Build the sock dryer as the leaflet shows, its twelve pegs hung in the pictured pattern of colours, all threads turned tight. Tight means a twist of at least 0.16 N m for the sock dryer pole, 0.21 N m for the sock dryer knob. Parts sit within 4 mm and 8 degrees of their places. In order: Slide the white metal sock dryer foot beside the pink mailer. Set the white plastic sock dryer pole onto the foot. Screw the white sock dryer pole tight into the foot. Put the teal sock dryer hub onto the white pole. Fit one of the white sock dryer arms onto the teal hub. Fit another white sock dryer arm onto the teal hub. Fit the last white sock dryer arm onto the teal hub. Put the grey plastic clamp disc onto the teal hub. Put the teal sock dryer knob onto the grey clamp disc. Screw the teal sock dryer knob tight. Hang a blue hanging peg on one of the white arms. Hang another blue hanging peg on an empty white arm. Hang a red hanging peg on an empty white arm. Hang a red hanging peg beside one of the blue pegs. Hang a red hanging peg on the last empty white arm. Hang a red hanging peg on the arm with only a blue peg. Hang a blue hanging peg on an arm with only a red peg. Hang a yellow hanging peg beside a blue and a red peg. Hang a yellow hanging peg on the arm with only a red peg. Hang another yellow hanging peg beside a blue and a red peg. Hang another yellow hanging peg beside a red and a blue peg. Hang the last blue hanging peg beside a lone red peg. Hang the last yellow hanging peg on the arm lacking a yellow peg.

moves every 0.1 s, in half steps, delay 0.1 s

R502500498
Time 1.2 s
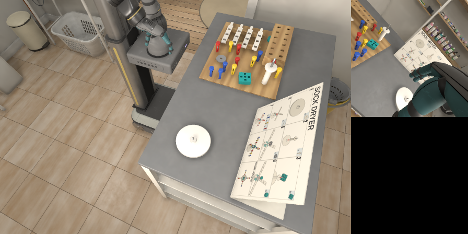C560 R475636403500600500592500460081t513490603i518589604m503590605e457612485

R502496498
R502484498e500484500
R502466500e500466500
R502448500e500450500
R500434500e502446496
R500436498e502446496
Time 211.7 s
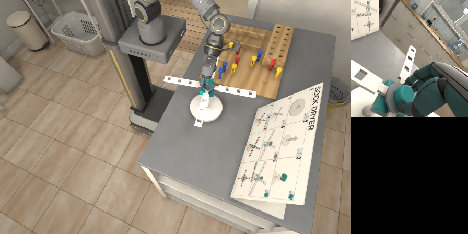C560 R520670385500600500452500412020t508520604i519553606m502552605e479595463

Rt518531487
Rt510515496i498489496m501496498
Rt499500500i499500500m500500501
Rt500499500i500501500m500501500
Rt501498500i500501500m500501500
R502498498t502498500i500502500m500502500
Rt502497500i500503500m500503500
Rt503493500i499510499m500510499
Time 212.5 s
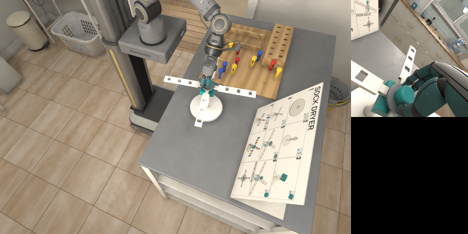C560 R520669385500600500451500413026t507517604i520556606m503555605e480595463

Rt504491500i499512499m501514499
Rt504495501m501511500
hold
Rt502501500i499501500m500501500
Rt501501500
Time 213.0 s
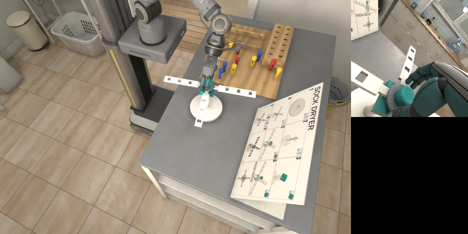C560 R520669385500600500451500413047t512509604i519568605m503569605e480595463

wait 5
R498500498
hold
hold
hold
R500496500
R500478500
R500458500
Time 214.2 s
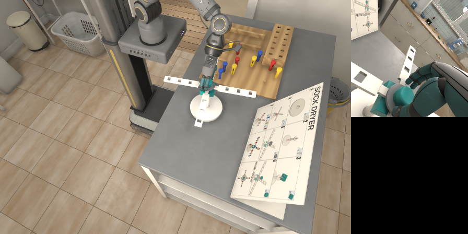C560 R520669384500600500451500413045t512510604i518568605m503568605e480595463

R500444500
R500444500
R500460500
hold
hold
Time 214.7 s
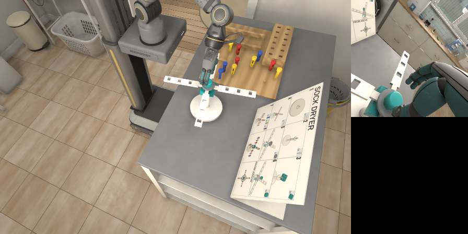C560 R520660385500600500451500413045t512510604i518568605m503568605e478594464

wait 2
Ri500501500m500499500
Rt500495501i499506501m500491498
Rt500488501i497514501m501476483
Rt501483499i496515499m502471468
Rt500484498i496514497m502479463
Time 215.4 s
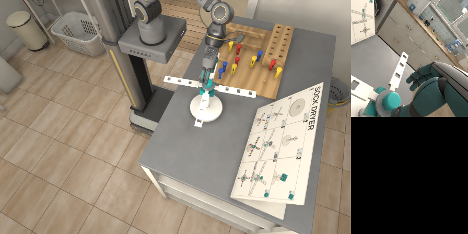C560 R520659385500600500451500413048t512505605i517575606m503558601e478594464

hold
Rt500495499i499505499
Rm500500496
Rm500500498
R501492508498502500500
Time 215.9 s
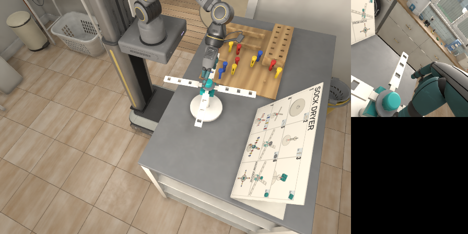C560 R520659385500600500451500413061t513490603i513590604m505537564e478594464

R504478522496506498500
R507474553491512491500t500505501i500495501
R512480586485520485500t500511501i500489501
R515492614480524480500t500512501i500489501
R518500630478528478500t500513500i500487500
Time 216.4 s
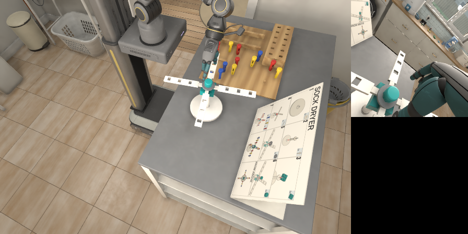C560 R521656391504600495446498416053t513494604i513584605m505537563e475591469

R517508634478528476500t500511500i500487500
R517516634480530476500t500512500i500487500
R517526622482526476500t500505500i500495500
R514536604484524478500t501515498i501487498m500500498
R512550586488518483500t500502500i500498500m500500499
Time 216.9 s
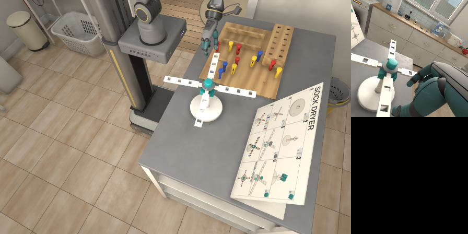C560 R525658418518596477430497428027t513511605i513565605m505537563e466588480

R510564569491516485500t500499500
R509582555495512489500t499497501m500500501
R506594541497508492500
R504602526497506494500t500501500
R503602514
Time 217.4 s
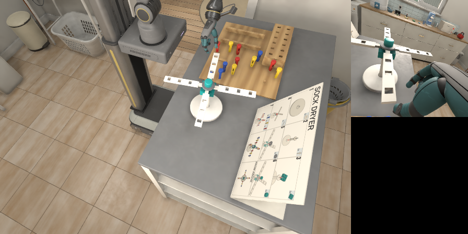C560 R527671432525591468423499437023t513514605i513563605m505537562e469588481

R501598508e564520500
R500586504502500500500e566522526
R500566500e556520543
R500536498e535514535
hold
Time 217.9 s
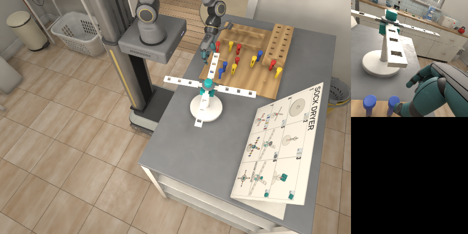C560 R527691434526591467422500438022t513515605i513563605m505537562e482592483

hold
hold
hold
R504516496
R507532493t500503500i500498500e533518515
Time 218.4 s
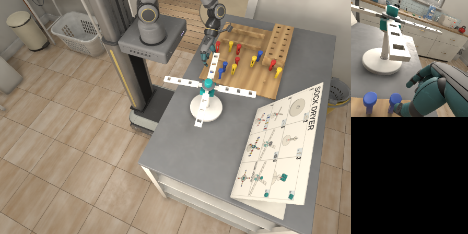C560 R527692434526591467422500438022t513515605i513563605m505537562e484593485

R509542487t500508500i500492500e544524520
R511538487t500502500i500498500e542524520
R507526489t500506499i500494499m500500498
Rt500503500i500497500m499500500
Rt500504500i500496500m500500501
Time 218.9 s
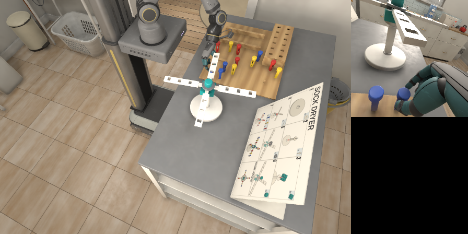C560 R529699432526591467422500438014t513521604i513558605m505537562e491597488

Rt500503500i500497500m500500501
Rt500501500i500499500
Rt500505499i500495499m500500498
Rt501507498i501493498m500500497
hold
R500484498t500508498i501493498m500500497
R500456500
R500422500m500500497
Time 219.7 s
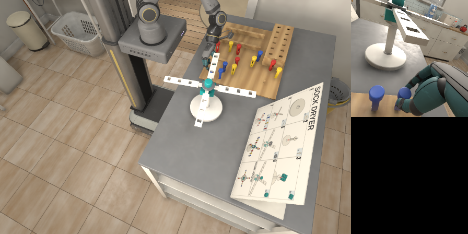C560 R529699432526591467422500438009t513524604i513555605m505537559e492597488

R500392500
R500374498
R500364498m500500498
R501362494
R501362488498498500500
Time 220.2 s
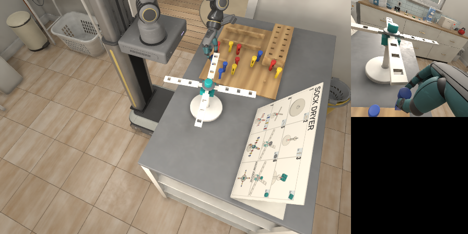C560 R529678432526591467422501438009t512524604i513555605m505537556e476590485

R502374474t502507498m500500498
R506398454498496500500
R510430435500494502500
R514462419500490502500
R517484401500488502500m500501499
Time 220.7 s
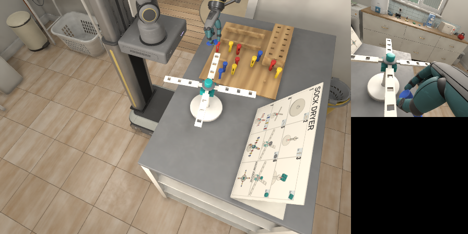C560 R530655426527591468423500436009t513524604i513555605m505537554e465587482

R521496385500486500500
R522500372500484500500
R523502364498484500500
R523502362498484498500
R523502364498484498500
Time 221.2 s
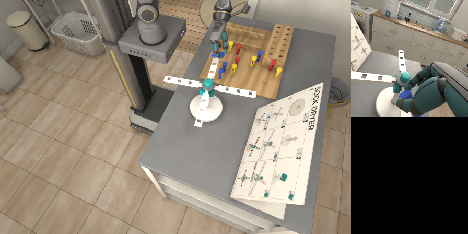C560 R534653403529591471429500429009t513524604i513555605m505538553e475590480

R519506381498486498500
R514518411498488500500
R509522447
R504518474
hold
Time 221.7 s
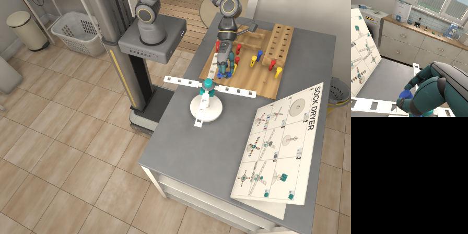C560 R538655382532591474436500423009t513524604i513555605m505538553e487595473

hold
hold
hold
R500480504502494498500
R499462508504488498500
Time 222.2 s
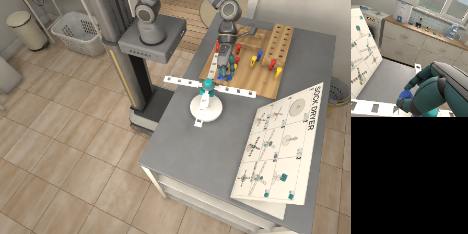C560 R538656381532591473437500423009t513524604i513555605m505538553e488596472

R494462518509476495500
R493476528513466495500
R491490533515460491500
R493498535517456490500
R491500535515456487500
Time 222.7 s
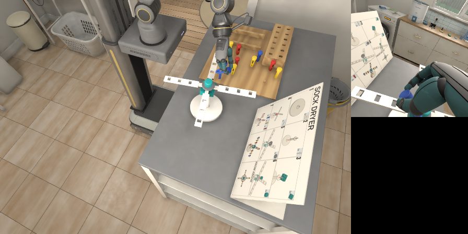C560 R537651386540591487453508412009t513524604i513555605m505538553e479592473

R491500535515454485500
R490500537514456483500
R490502537512456483500t500507499
R492504537512456481500
R493504535510458479500
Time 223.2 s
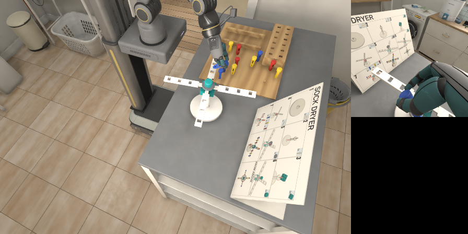C560 R536651394550586510485520403009t513524604i513555605m505538553e468588475

R493502535510458475500
R493502535509460473500
R493502535509460473500
R493504535507460471500
R493504535507462469500
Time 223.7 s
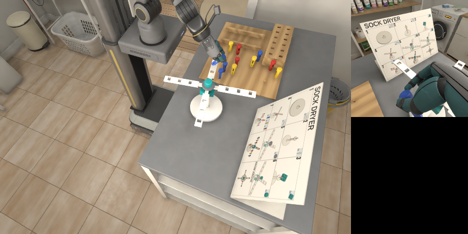C560 R534652403558575532517527405009t513524604i513555605m505538553e462587477

R493504535505464466500
R494502538505466464500
R494504538505466464500
R492504537506468462500
R495504536504470460500
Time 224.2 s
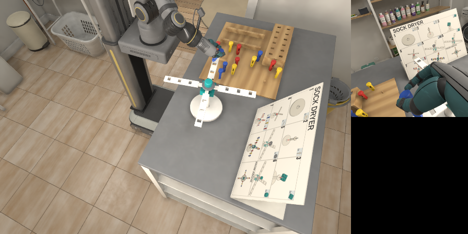C560 R533652411564559550546523414009t513524604i513555605m505538553e462588476

R495504536504472458500
R494504538504474458500
R493504535504476458500
R493508535502478458500
R495516530502482462500
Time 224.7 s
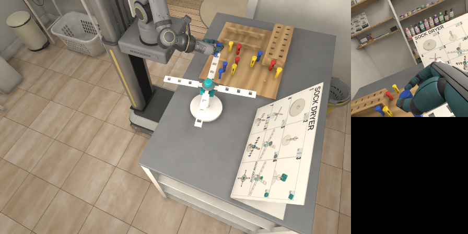C560 R532652420567538564566508425009t513524604i513555605m505538553e465589471

R496524524503486470500
R499522514502492482500
R499514508
R500506502500498496500
hold
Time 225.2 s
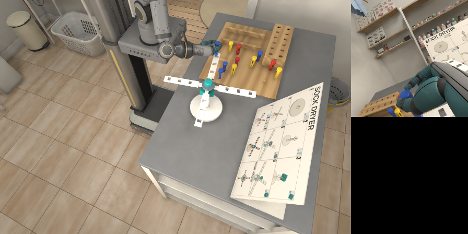C560 R531655424567526569572497431009t513524604i513555605m505538553e470592464

hold
hold
R506506501506502501500
R508516499510504503500
R508524499
R504532498
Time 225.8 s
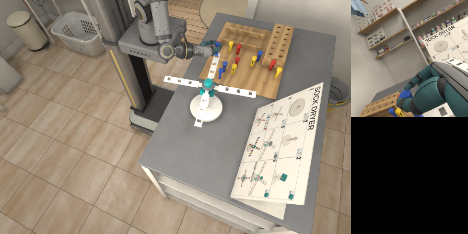C560 R531656424568524569572499430009t513524604i513555605m505538553e471592463

R502540498
R500552500500502500500
R502558500
R502558500t500505499i501495499
R502542500t500502500i500498500
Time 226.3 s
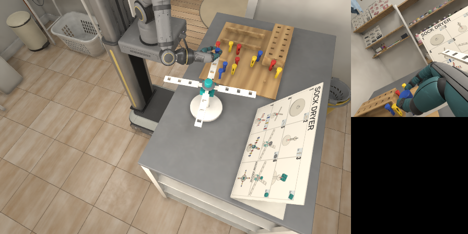C560 R532665424569523569571500429009t513524604i513555605m505538553e475596458

R500522498500500500500t500499500i500501500
Rt500499500i500501500
Rt500498500i500502500
Rt500498500i500502500
Rt500493500i500506500m500500501
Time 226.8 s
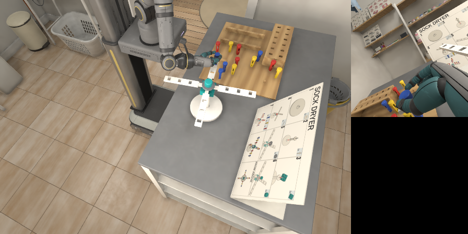C560 R532670424569523569571500429012t513522605i513556605m505538553e478598454

Rm500499505
Ri500505500m500498506
Rm500499506
Rm500500505
hold
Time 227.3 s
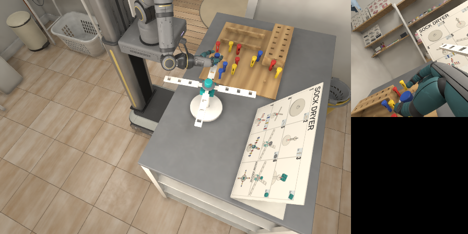C560 R532670424569523569571500429021t512516605i513563605m505536558e478598454

hold
Rm500500501
hold
Rm500500501
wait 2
R500474500
R502452500500500502500
R504442502493500511500
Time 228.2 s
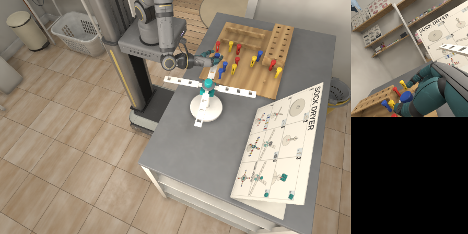C560 R532670424569523569571501429022t512516605i513563605m505537562e477598455

R508452503486500523500
R510470505481500532500
R512484503478500538500
R512494503476502540500
R514498503474502540500
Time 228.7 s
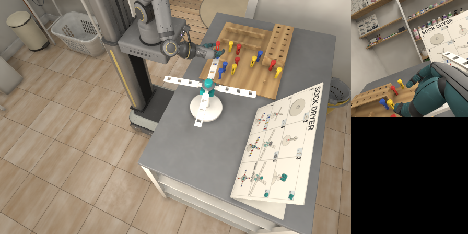C560 R533662424564540566570505429022t512516605i513563605m505537562e470591466

R514500505474502540500
R514500505474504540500
R514500505474504542500
R516500505472504542500
R516500505472504540500
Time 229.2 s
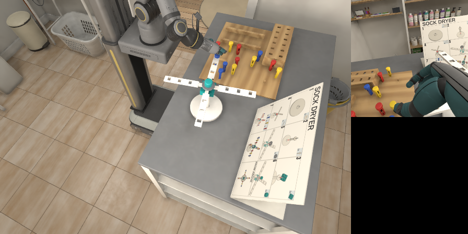C560 R535663425549567556567512426022t512515605i513563605m505537562e463588476

R516500505472504540500
R516502505472506540500
R516502505472506540500
R518502506470506537500
R518502506470506537500
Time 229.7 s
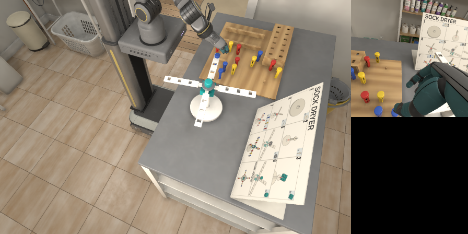C560 R537664426528588539560516422022t512515605i513563605m505537562e459587480

R518502506470506537500
R516504505470506537500
R516506503470506537500
R516510505470506537500
R516512505468508537500
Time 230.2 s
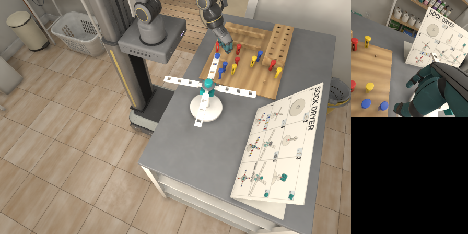C560 R540665427504598519553514416022t512515605i513563605m505537562e462587481

R516516505468508537500
R516524505466508537500
R518532506467506535500
R518548506467506535500
R516566505469506531500
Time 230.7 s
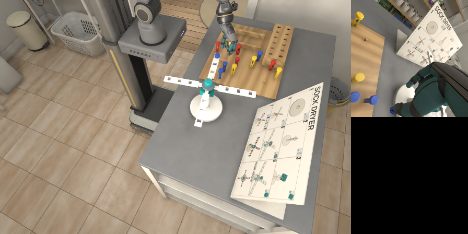C560 R542669428478598497546508411022t512515605i513563605m505537562e472589479

R512586503475504526500
R508598503482502516500
R504594500491500509500
R500580500
R500552500
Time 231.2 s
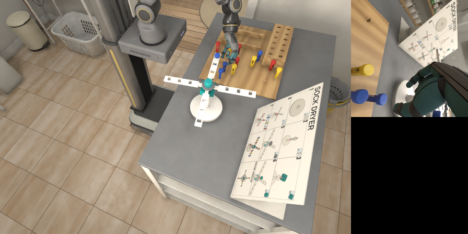C560 R544686428462591482543500410022t512515605i513563605m505537562e487595476

hold
hold
hold
R498500498
hold
R494508497
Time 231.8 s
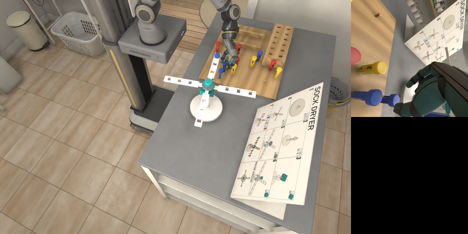C560 R544692429462591482543500410022t512515605i513563605m505537562e491597476

R486522497
R480534494t500506500i500495500
R479540492i500490500
R485532493
R490520495t500505500i500495500
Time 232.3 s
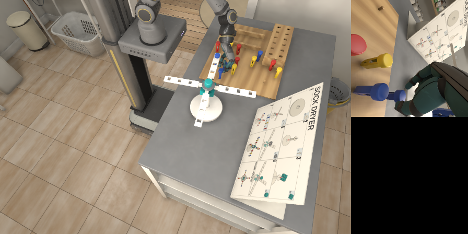C560 R541698428462591482543500410014t513520605i513557605m505537562e492598476

Rt500505500i500497500
Rt500504499i500497499m500500499
Rt501506498i501493498m500500497
hold
Rt501507498i501492498m500500497
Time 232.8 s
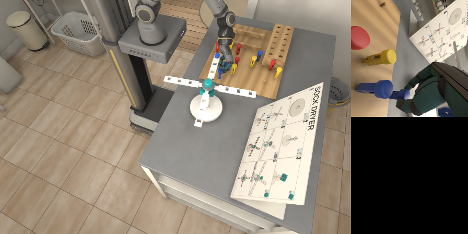C560 R540699427462591482543500410009t513523604i513554605m506537561e493599475

Rm500500497
R500496498i501492498
R500472498t500508498m500500497
R504442498
R516406500i501492498m500500497
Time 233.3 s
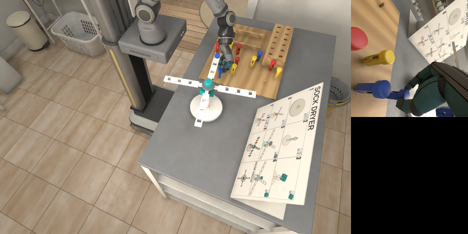C560 R540697427462591482543500410009t513523604i513553605m506537557e493598475

R528382501
R534366499
R530358497m500501498
R525356494
R515358485500502500500
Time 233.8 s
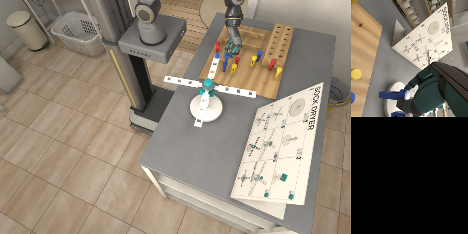C560 R546672427462591482543500410009t512523604i513553605m506537553e484593477

R504376456
R493402423500504502500
R484440388500504502500
R478470367500506500500
R473490357500506500500
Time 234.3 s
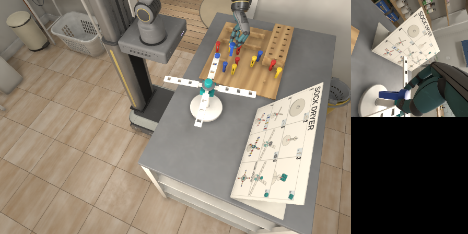C560 R546651415461591483541501409010t512523604i513553605m506538553e480592476

R472498355498506500500
R472502355498504500500
R475506363498504500500
R480524396
R488540435
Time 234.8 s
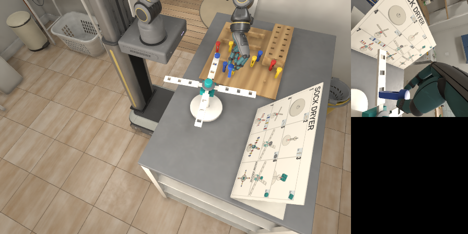C560 R540651386460591485537501407010t512523604i513553605m506538553e485597466

R495538469
hold
hold
hold
hold
